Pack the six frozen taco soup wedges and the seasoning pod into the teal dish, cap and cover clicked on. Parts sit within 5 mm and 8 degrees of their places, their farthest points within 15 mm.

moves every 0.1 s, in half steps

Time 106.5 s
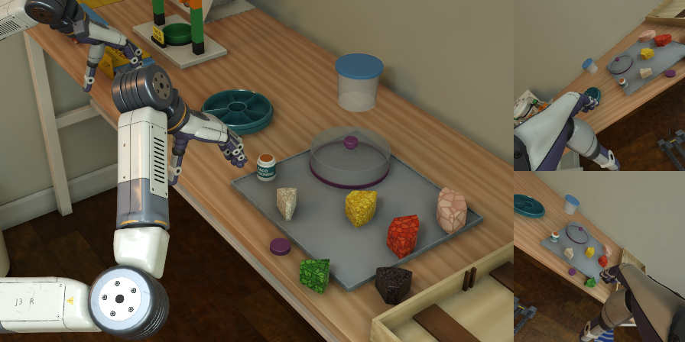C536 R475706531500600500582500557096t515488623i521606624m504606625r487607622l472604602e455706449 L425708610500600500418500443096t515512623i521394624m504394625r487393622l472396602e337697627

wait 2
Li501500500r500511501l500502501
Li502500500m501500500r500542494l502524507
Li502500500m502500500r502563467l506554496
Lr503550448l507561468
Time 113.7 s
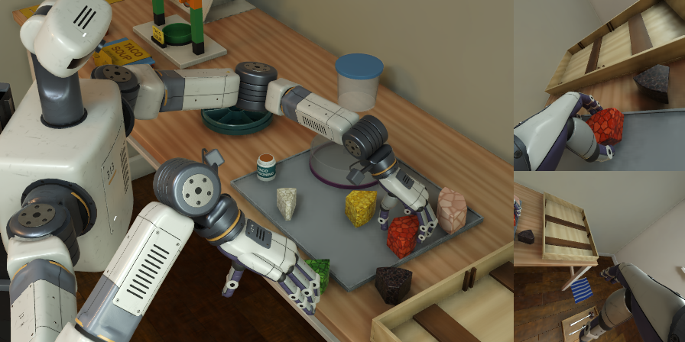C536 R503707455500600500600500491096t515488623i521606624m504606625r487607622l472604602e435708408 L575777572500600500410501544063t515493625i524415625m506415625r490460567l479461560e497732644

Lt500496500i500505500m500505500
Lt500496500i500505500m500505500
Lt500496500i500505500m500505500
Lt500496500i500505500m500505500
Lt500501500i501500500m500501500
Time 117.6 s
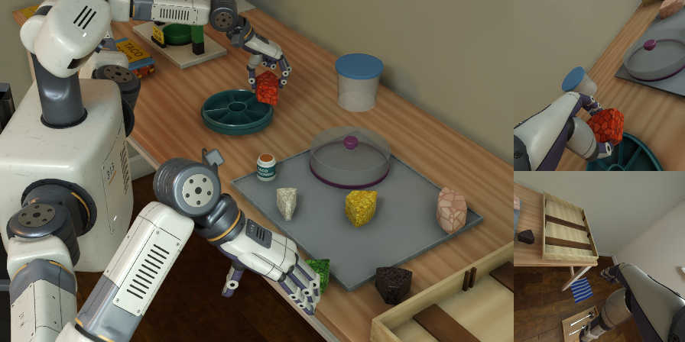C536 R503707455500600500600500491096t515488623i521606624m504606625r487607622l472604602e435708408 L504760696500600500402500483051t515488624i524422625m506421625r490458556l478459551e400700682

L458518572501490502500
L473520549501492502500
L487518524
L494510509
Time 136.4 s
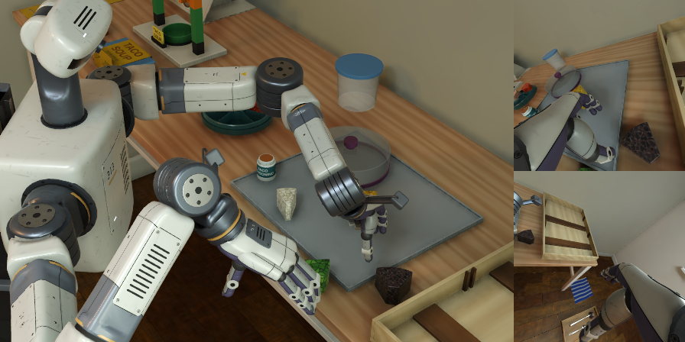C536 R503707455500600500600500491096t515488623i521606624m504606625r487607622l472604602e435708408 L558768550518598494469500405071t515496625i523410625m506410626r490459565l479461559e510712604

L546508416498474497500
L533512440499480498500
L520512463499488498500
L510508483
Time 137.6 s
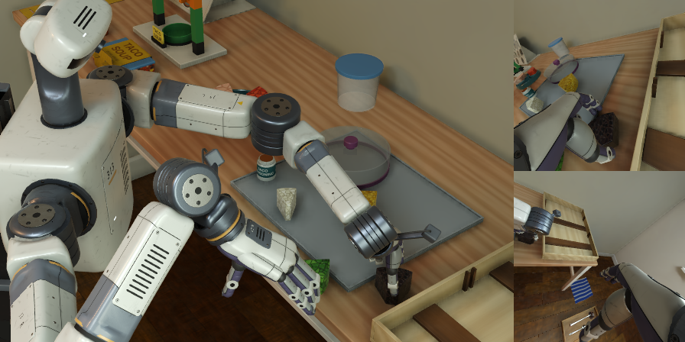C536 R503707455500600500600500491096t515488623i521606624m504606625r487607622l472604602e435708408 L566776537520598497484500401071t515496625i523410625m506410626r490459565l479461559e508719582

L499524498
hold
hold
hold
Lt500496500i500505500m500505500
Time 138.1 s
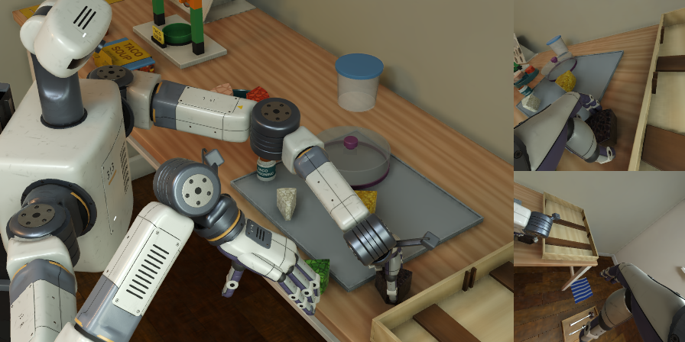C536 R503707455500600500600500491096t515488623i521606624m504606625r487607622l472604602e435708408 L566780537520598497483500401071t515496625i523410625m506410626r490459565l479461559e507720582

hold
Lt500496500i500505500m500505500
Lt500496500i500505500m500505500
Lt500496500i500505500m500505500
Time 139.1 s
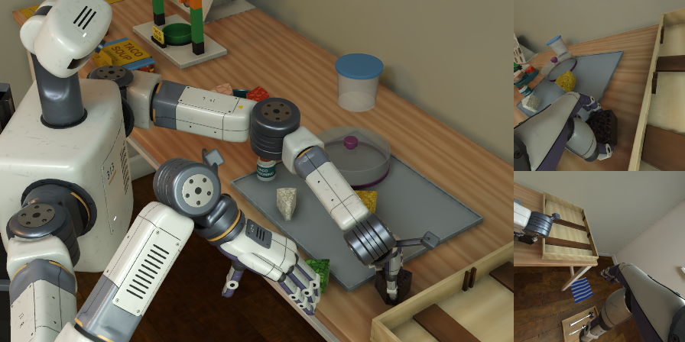C536 R503707455500600500600500491096t515488623i521606624m504606625r487607622l472604602e435708408 L566780537520598497483500401053t515489625i524421625m506421625r490459565l479461559e507720582

Lt502476496i499510498m500511497l501500497
L500498500t501475496i499512498m500513497r500500497
L500482503i499513498r500500497l501499498
L499460506t501476496l500500498
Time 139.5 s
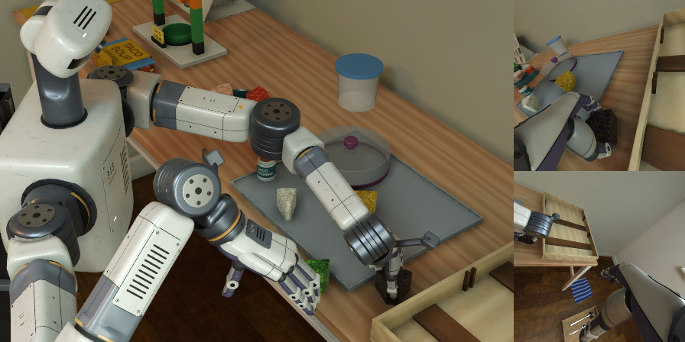C536 R503707455500600500600500491096t515488623i521606624m504606625r487607622l472604602e435708408 L566780537520598497483500401051t515488624i524421625m507421625r490459562l479461556e508720582

L493428522r500500497l500500498
L487410544
Re500502500 L480412576i499512499m499513497r500499497l500499498e514440596
L475432599500502500500e507424613
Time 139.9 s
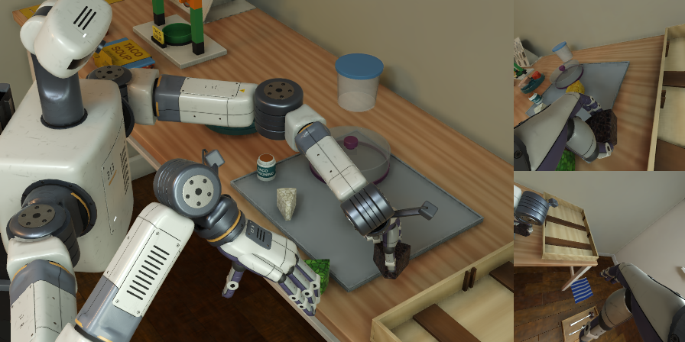C536 R503707455500600500600500491096t515488623i521606624m504606625r487607622l472604602e435708408 L564765544521598496483500401051t515488624i524422625m507421625r491459558l479460553e510712592

L469456615e497414623
L466474620i499512498r499499499l500499498e484412619
L463486624e475426616
L465494626e469454618
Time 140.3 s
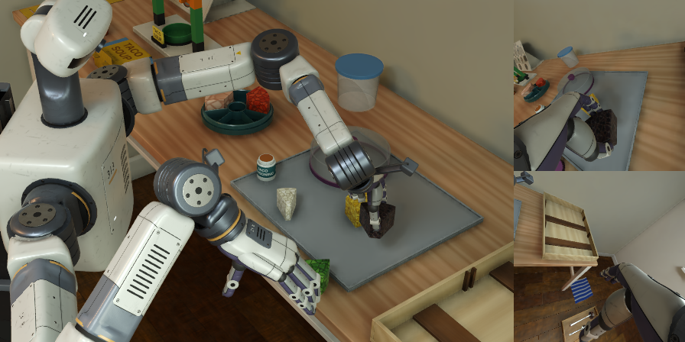C536 R504707455500600500600500491096t515488623i521606624m504606625r487607622l472604602e435708408 L558759566521598496482500402051t515488624i524422625m506422625r490458557l478459551e508697615

L465498626e464480619
L466500625e459492618
L465498623e451494614
L462500623e443498612
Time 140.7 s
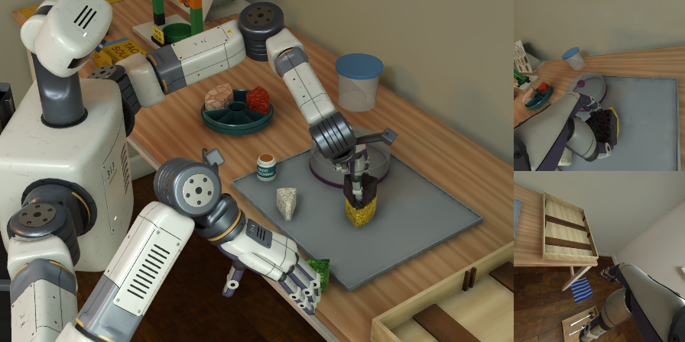C536 R504707455500600500600500491096t515488623i521606624m504606625r487607622l472604602e435708408 L552759590521598496482500402051t515488624i524422625m506422625r490458556l478459551e501694637

L460498622500502500500e435502608
L458498621e427502604
L457498622
L454498621
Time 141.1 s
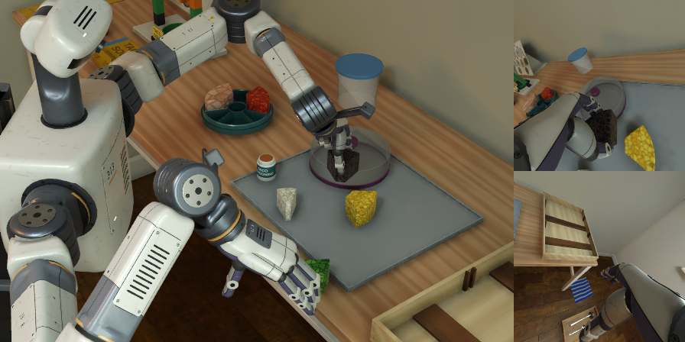C536 R504707455500600500600500491096t515488623i521606624m504606625r487607622l472604602e435708408 L544759613521598496481500402051t515488624i524422625m506422625r490458556l478459551e487694658

L452498618
L450500616
L448500616
L446500617503502500500
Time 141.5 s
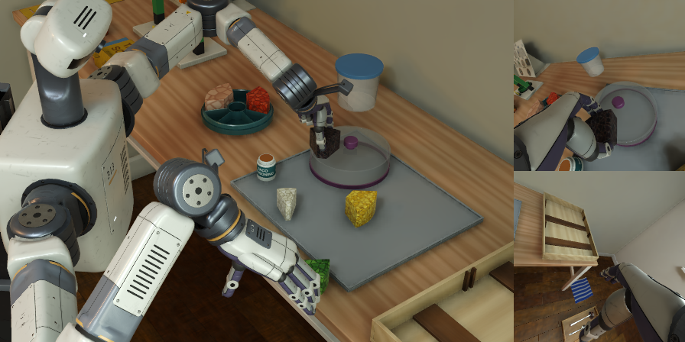C536 R504707455500600500600500491096t515488623i521606624m504606625r487607622l472604602e435708408 L535759635521598495481499402051t515488624i524422625m506422625r490458556l478459551e468700675

L442498618
L439498615
L438498613
L439498610500500500500
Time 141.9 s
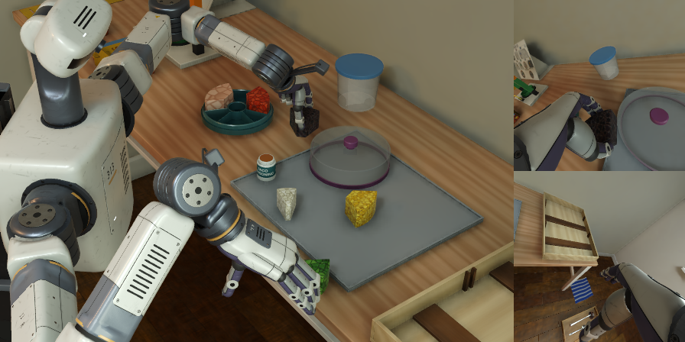C536 R503707455500600500600500491096t515488623i521606624m504606625r487607622l472604602e435708408 L524759656521598496480500402051t515488624i524422625m506422625r490458556l478459551e444710685

L434498611
L433498609e373564505
L430498609e382564493
L432500608e391560485
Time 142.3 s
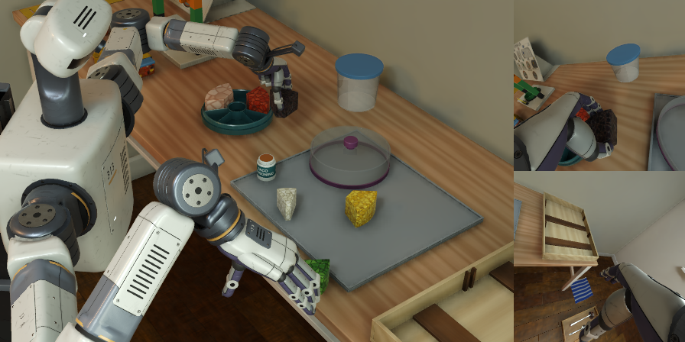C536 R503707455500600500600500491096t515488623i521606624m504606625r487607622l472604602e435708408 L512759677521598496480500402051t515488624i524422625m506422625r490458556l478459551e421722687

L431500606e399552479
L431500606e408544475
L429502607500502500500e416538472
L431504606e426528472
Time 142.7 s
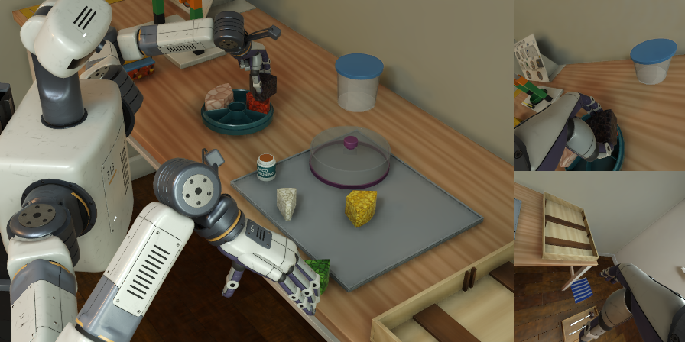C536 R503707455500600500600500491096t515488623i521606624m504606625r487607622l472604602e435708408 L499759697520598495480500402051t515488624i524422625m506422625r490458556l478459551e403730682

L436510600e439526473
L443514590
L459520563
L475520540
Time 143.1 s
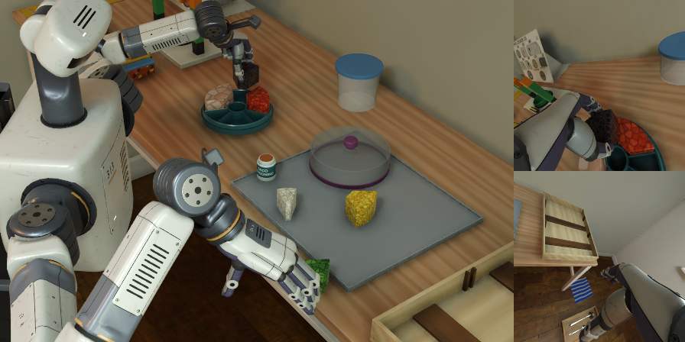C536 R503706455500600500600500491096t515488623i521606624m504606625r487607622l472604602e435708408 L489762714520598495479499402051t515488624i523422625m506422625r490458556l478459551e393734678

L489516515
L496506505
hold
hold
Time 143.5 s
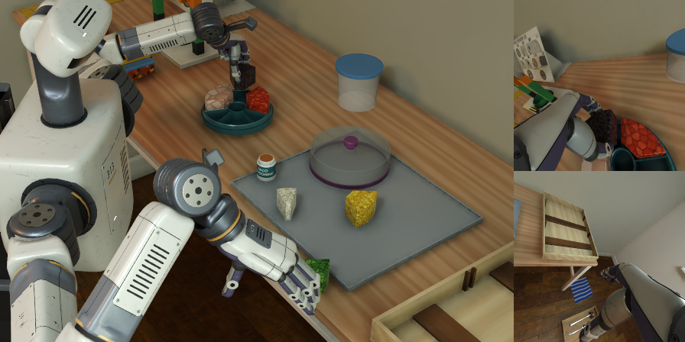C536 R503707455500600500600500491096t515488623i521606624m504606625r487607622l472604602e435708408 L487764717520598495479500402051t515488624i523422625m506422625r490458556l478459551e392735677

L502518503502502499500
L505538507502504499500
L503552508500504500500e497510495
L502548503e497512495
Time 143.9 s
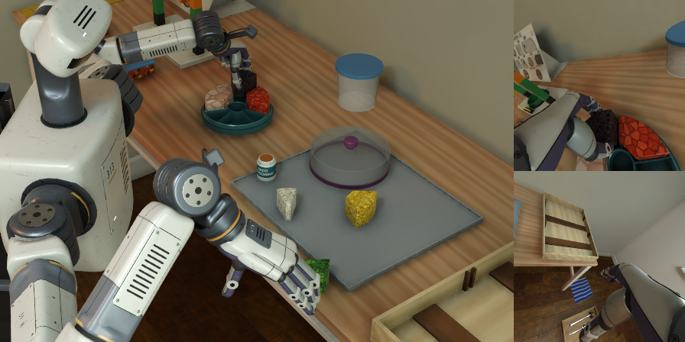C536 R503707455500600500600500491096t515488623i521606624m504606625r487607622l472604602e435708408 L488771718521598495477500403051t515488624i523422625m506422625r490458556l478459551e391735677

L500542500
L499536498
L499528498m500512498r500499499
L500520500
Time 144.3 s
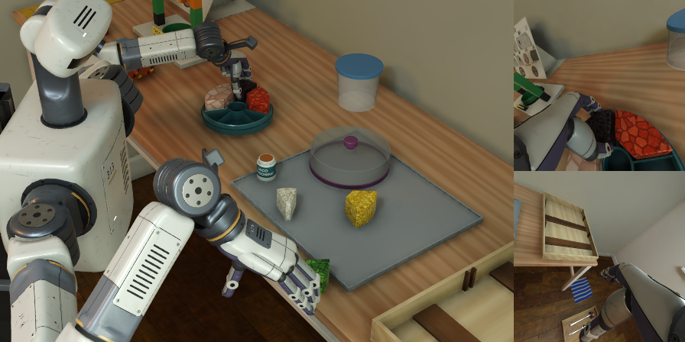C536 R503707455500600500600500491096t515488623i521606624m504606625r487607622l472604602e435708408 L488777718521598495477500403051t515488624i523422625m506422626r490457556l478458551e391737676

L500510500
L500504500
hold
hold
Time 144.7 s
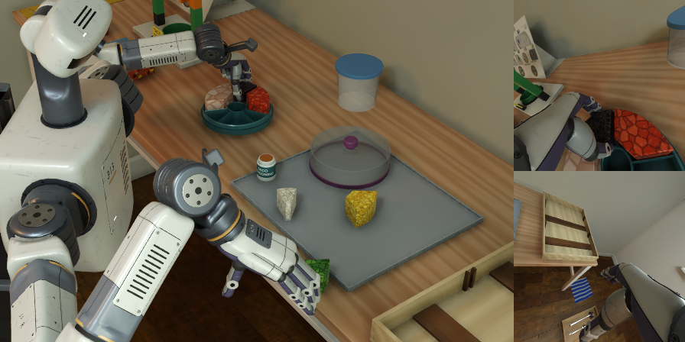C536 R503707455500600500600500491096t515488623i521606624m504606625r487607622l472604602e435708408 L488778718521598495477500403051t515488625i523422625m506421626r490457556l478458551e391737676

Lt501487499i499506499m500506499
Lt500499500i499500500m500501500
Lt500502500i500498500m500498500
Lt500504500i500496500m500496500
Lt500509500i500489500m500488500r500501502l500501501
Li500490500r500503503l501502505
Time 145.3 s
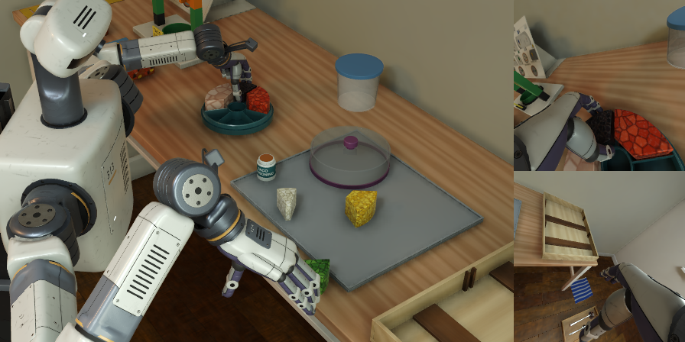C536 R503707455500600500600500491096t515488623i521606624m504606625r487607622l472604602e435708408 L488778718521598495477500403067t515496625i523414626m506413626r490458557l478459551e391737676

Lt500504500m500494499r500502506l500501504
Lt500499500r500501504l500501503
L500492500l501501504
L500476500r500500502l501501504
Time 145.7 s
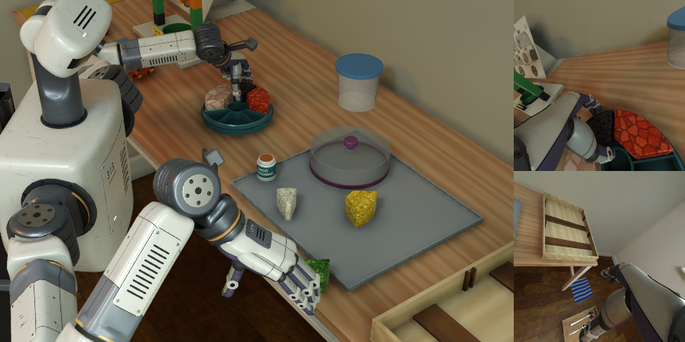C536 R503707455500600500600500491096t515488623i521606624m504606625r487607622l472604602e435708408 L488777718521598495477500403072t515497625i523410625m506410625r490460562l479461557e391737676

L504456485501500502500r500500502
L510442459501498504500r500500502e514490510
L519442427501496509500r500500502l500500501e523488515
L526458403503494510500r500500502e537484520
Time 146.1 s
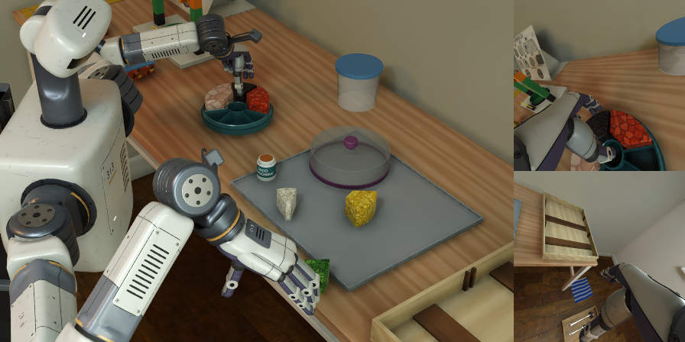C536 R503707455500600500600500491096t515488623i521606624m504606625r487607622l472604602e435708408 L490767709518598496479500402071t515496625i523410625m506410625r490460564l478461559e393735678

L530476387503492510500r500500502e550476526
L531490382501492512500e564474528
L530496380502492513500
L530498380500492514500
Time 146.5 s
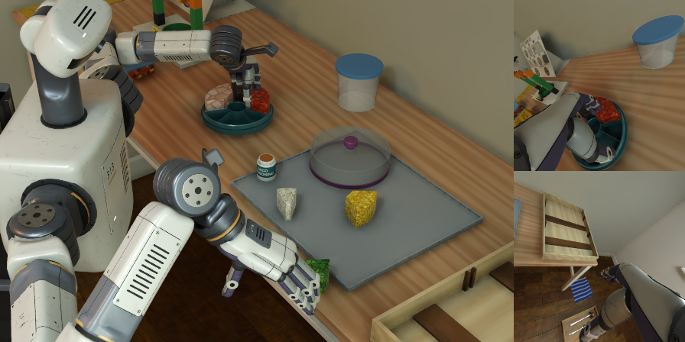C536 R503706455500600500600500491096t515488623i521606624m504606625r487607622l472604602e435708408 L495765687511599499484501401071t515496625i523410625m506410625r490460566l478461559e404730683

L530500377500492514500
L532500379499492513500
L532500379501492512500
L532500379501492512500
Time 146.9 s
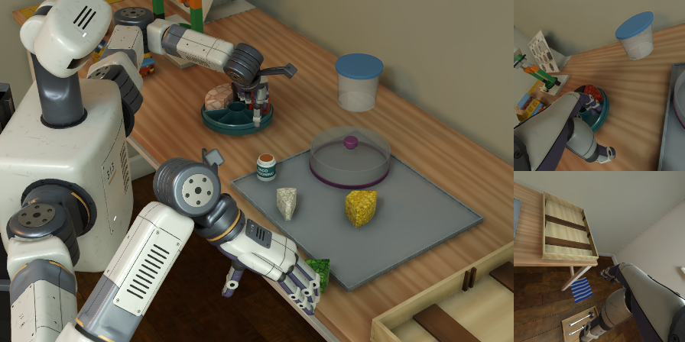C536 R503707455500600500600500491096t515488623i521606624m504606625r487607622l472604602e435708408 L500765664503600500489501401071t515496625i523410625m506410625r490460566l478461559e425719687

L531502382499492513500
L531502382499492513500e653426470
L532500379499492513500e656426453
L530498380499492513500e652432434
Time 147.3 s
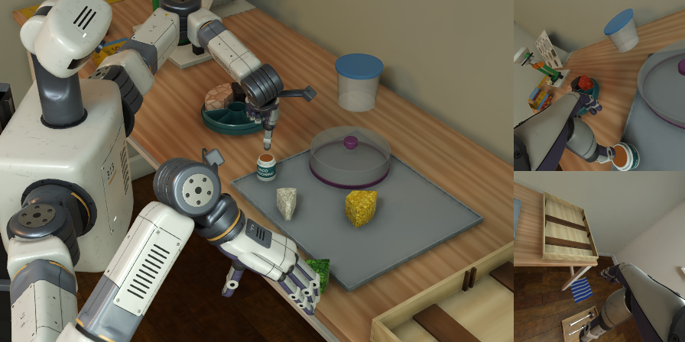C536 R503707455500600500600500491096t515488623i521606624m504606625r487607622l472604602e435708408 L505765642495600501494501400071t515496625i523410625m506410625r490460566l478461559e454705682

L530500380499492513500
L532502379498492514500
L532502379498492514500e621450401
L532502379498494514500e611444387
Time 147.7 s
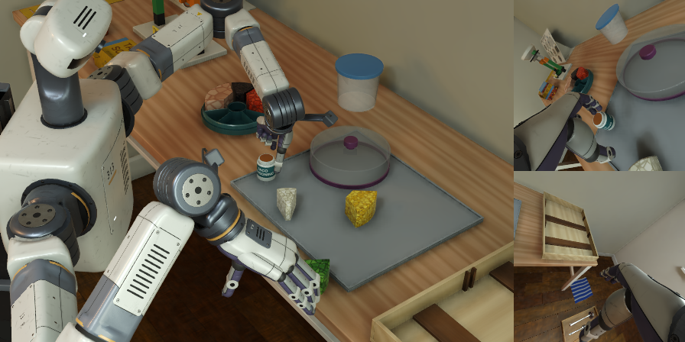C536 R503707455500600500600500491096t515488623i521606624m504606625r487607622l472604602e435708408 L510766620486599500500500400071t515496625i523410625m506410625r490460566l478461559e479697666

L529502386500494510500e593446387
L527506397500494510500e574468398
L521510419499494508500e555476412
L515512445e535480436
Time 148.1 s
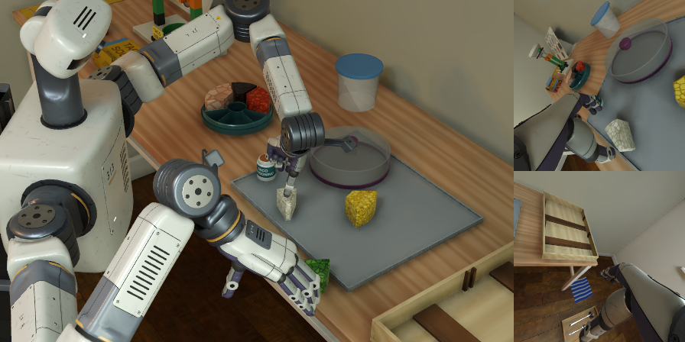C536 R503707455500600500600500491096t515488623i521606624m504606625r487607622l472604602e435708408 L515767601480598500504501400071t515496625i523410625m506410625r490460566l478461559e494689646

L508510470498498504500e519490462
L503504488e507496485
hold
L500500500499500498500
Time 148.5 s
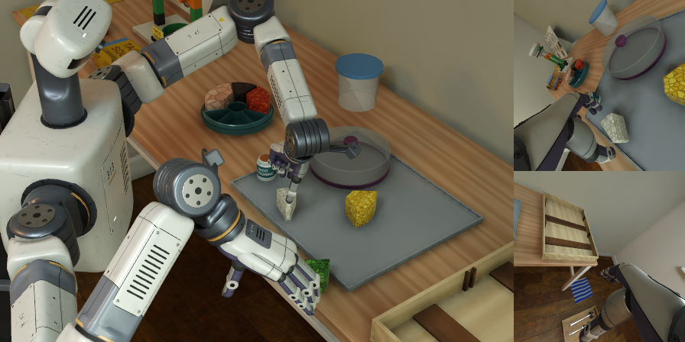C536 R503707455500600500600500491096t515488623i521606624m504606625r487607622l472604602e435708408 L515768599479598499504500400071t515496625i523410625m506410625r490460566l478461559e496687641

hold
hold
L501514502
L500530503
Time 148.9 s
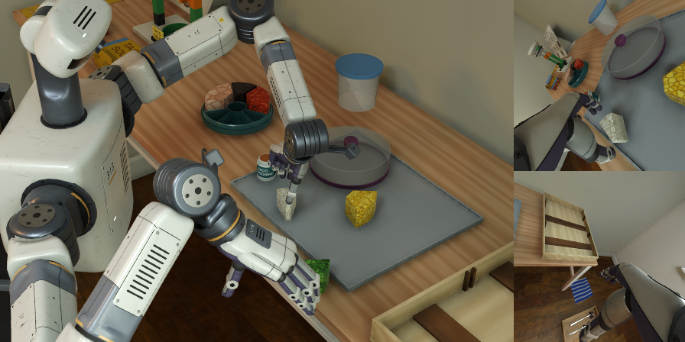C536 R503707455500600500600500491096t515488623i521606624m504606625r487607622l472604602e435708408 L515769599480598499504500400071t515496625i523410625m506410625r490460566l478461559e496687641

L500546503
L500546503
L500536500
L500522500
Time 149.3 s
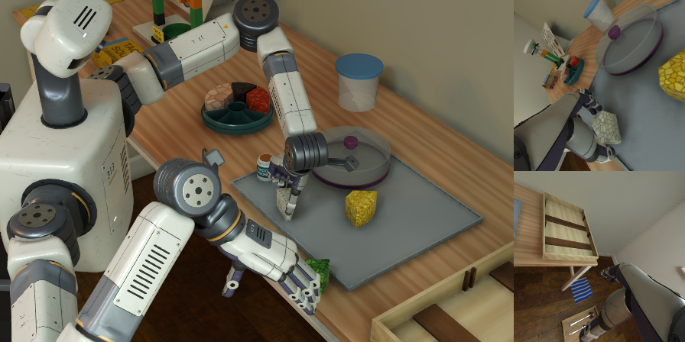C536 R504707455500600500600500491096t515488623i521606624m504606625r487607622l472604602e435708408 L515777599479598499504500400071t515496625i523410625m506410625r490460566l478461559e498692640

L500510500
L500504500
hold
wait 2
Lt500496500i500505500m500505500
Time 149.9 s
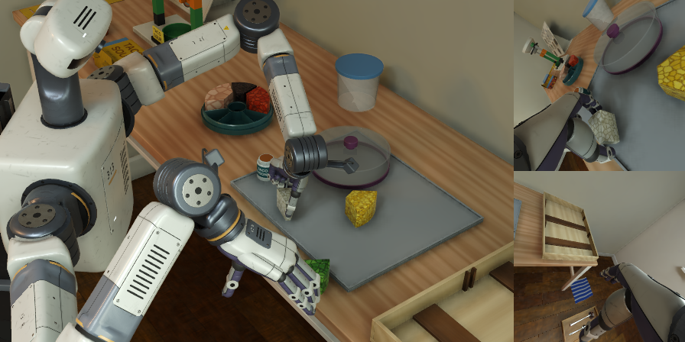C536 R503707455500600500600500491096t515488623i521606624m504606625r487607622l472604602e435708408 L515778599479598499504500400071t515496625i523410625m506410625r490460566l478461559e499692640

hold
Li500505500m500505500
Lt500497500i500505500m500505500
Lt500497500i500505500m500505500
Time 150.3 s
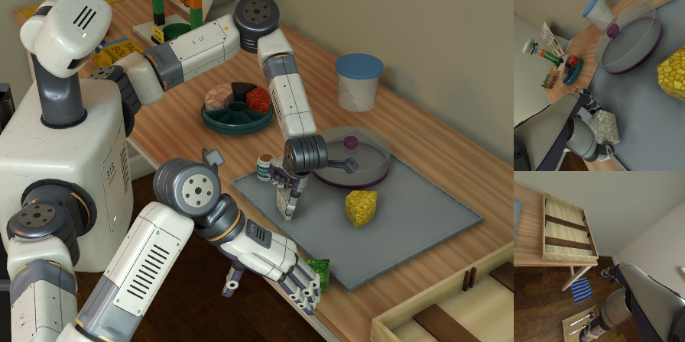C536 R503707455500600500600500491096t515488623i521606624m504606625r487607622l472604602e435708408 L515778599479598499504500400060t515492625i523417625m506417625r490460566l478461559e499692640

Lt500497500i500505500m500505500
Lt500497500i500505500m500505500
Lt500496500i500505500m500505500
Lt500500499i501500500m500501500
Lt500491499i500503499m500503499r500500499l501500499
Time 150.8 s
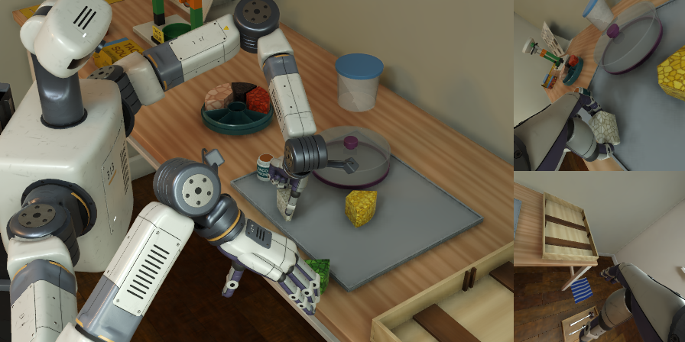C536 R503707455500600500600500491096t515488623i521606624m504606625r487607622l472604602e435708408 L515778599479598499504500400054t515491625i523422626m506422625r490460566l478461559e499692640

Lt501481498i499507499m500507498r500500497l501500497
Lt501476497i499511498m500510497
L500490500i499511499m500511497r500500497l501500497
L500472500500502500500t501476496i499513498m500513497r500500497l501499497
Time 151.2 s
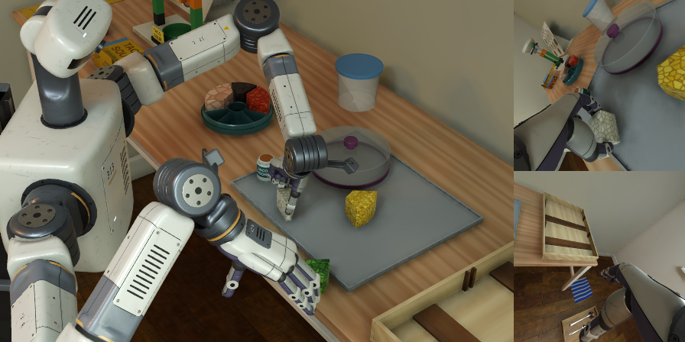C536 R503707455500600500600500491096t515488623i521606624m504606625r487607622l472604602e435708408 L515778599479598499504500400051t515488624i524422625m506422625r490460563l479461556e499692640

L498450511500508500500
L494432526500520500500t502476496r500500497l500500498
L490432544500530500500l500500498
L487446554500538500500r500499497e449466556
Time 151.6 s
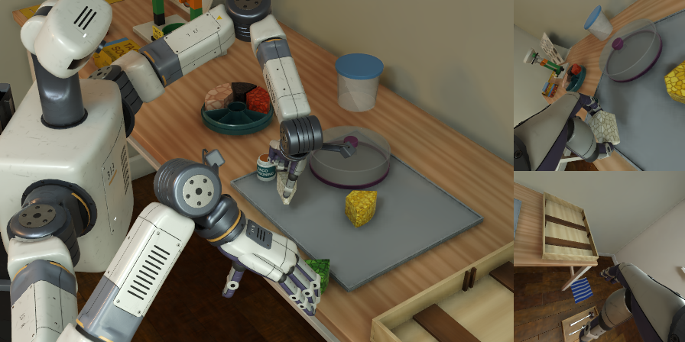C536 R504707455500600500600500491096t515488623i521606624m504606625r487607622l472604602e435708408 L515767603480598501494500400051t515488624i524422625m507422625r490460559l479461553e493687646

L485466558501542502500
L486478559501544502500l500499499
L487488558500544500500
L487492558500542500500r499499499l500499499
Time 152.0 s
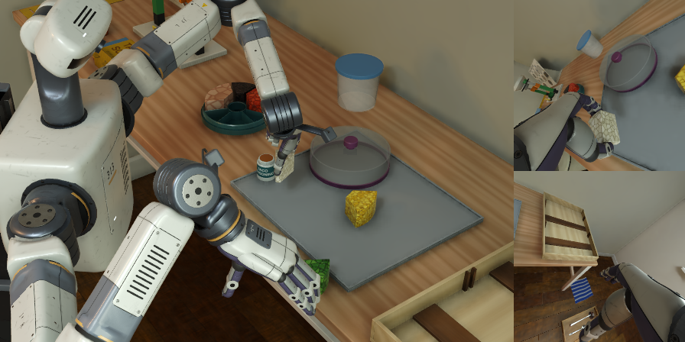C536 R504707455500600500600500491096t515488623i521606624m504606625r487607622l472604602e435708408 L512762614480598507466500406051t515488624i524422625m507422625r490459557l479460552e483684658

L485496558502542499500
L485498558502542499500
L485498558500542500500r500499499l500499499
L486500556500542500500
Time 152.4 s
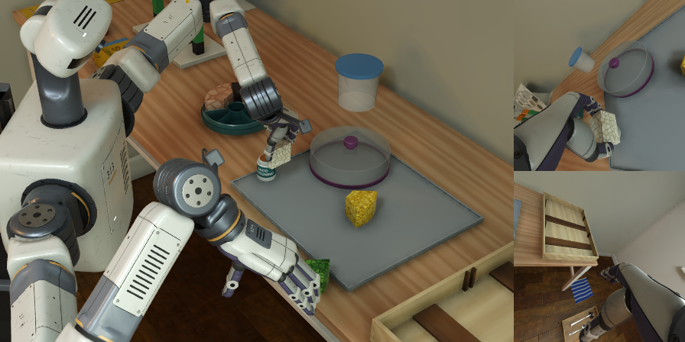C536 R503707455500600500600500491096t515488623i521606624m504606625r487607622l472604602e435708408 L510761626483598512442500419051t515488624i524422625m507422625r490458557l478459551e470689671

L487500558500542500500e400570569
L486500559502544499500e387594569
L486500559500542500500e380600556
L483500559500542500500
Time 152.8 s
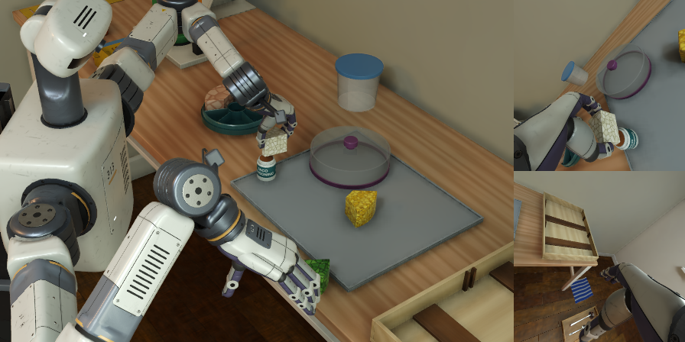C536 R504707455500600500600500491096t515488623i521606624m504606625r487607622l472604602e435708408 L507761637487598516422500437051t515488624i524422625m507422625r490458556l478458551e450704683

L485500558500544500500
L485498558502544499500e372588513
L486498559502544499500e375572501
L484500560502542499500e384560489
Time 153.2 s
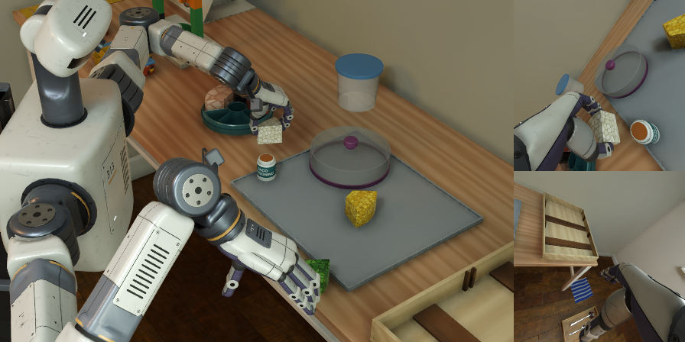C536 R503706455500600500600500491096t515488623i521606624m504606625r487607622l472604602e435708408 L505761648492598519408500462051t515488624i524422625m507422625r490458556l478458551e426720687

L484500560500542500500e390562483
L486500559500542500500e405558477
L486500559500544500500
L485500558502544499500
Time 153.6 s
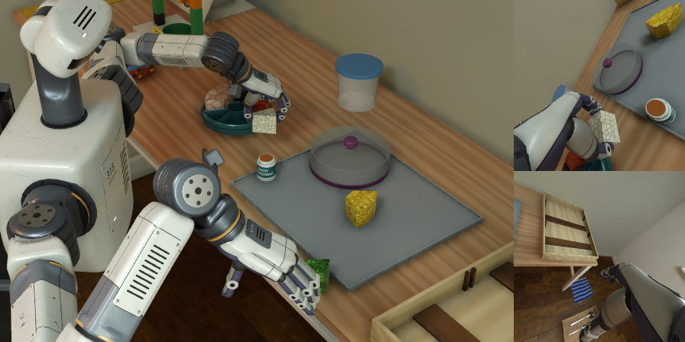C536 R503707455500600500600500491096t515488623i521606624m504606625r487607622l472604602e435708408 L502761659497598520401500488051t515488624i524422625m507422625r490458556l478458551e407731683

L485498558502544499500
L484498560500544500500e452524478
L484500560500544500500e466522480
L487500561500542500500
